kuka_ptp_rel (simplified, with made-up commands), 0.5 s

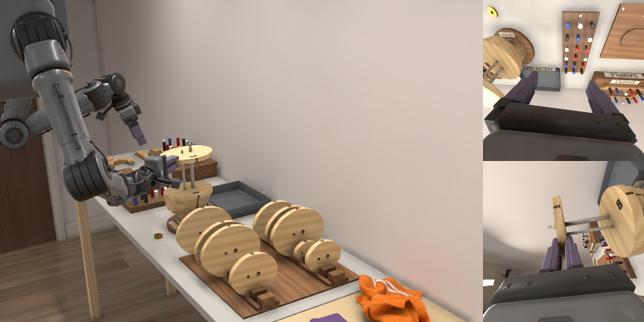R joints 10 34 -77 100 32 9 -64, 393 26 241, 71 71 1, 1 1 -100, 14. L joints -24 1 2 137 33 -94 -33, 336 300 259, 34 0 -94, 0 100 0, 94. Torso joints 610. Base. Camera 8 -1783 818, 30 90 -30, 94 -33 -4

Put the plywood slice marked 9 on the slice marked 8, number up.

R: PTP_REL {A1 -1.85, A2 -7.45, A3 0.81, A4 -18.20, A5 1.01, A6 11.36, A7 3.46}
R: GRIP(0.5)
L: PTP_REL {A1 -0.02, A2 0.01, A3 -0.10, A4 -0.02, A5 -0.01, A6 0.06, A7 0.10}
